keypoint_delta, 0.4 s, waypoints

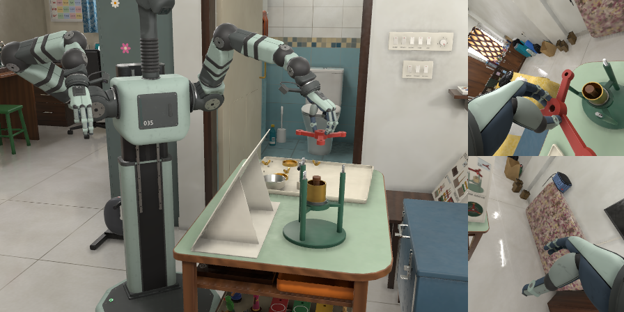R -409 336 1392, 1 100 0, 32 -1 -95, 74, tips 13 -4 105, 20 83 105, 5 83 105, -8 34 55. L 263 372 1508, 0 100 0, -78 -1 63, 28, tips 13 -18 104, 20 -60 105, 5 -59 105, -8 -36 47. Base. Camera 678, 0 29 96, 100 0 0

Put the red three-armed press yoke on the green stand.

R500500501 L482515422520500499476499499t502476492i498514496m500513495r500500500 B500501500
